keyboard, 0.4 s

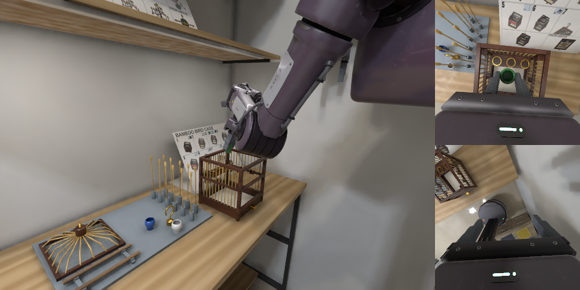R 462 -41 909, 0 100 0, 86 0 51, 110. L 55 235 833, -31 93 20, 60 2 80, 32. Base. Camera 487, 1 27 96, 100 -4 0

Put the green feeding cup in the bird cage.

L> d20 f8 w52 e8 l1 x5
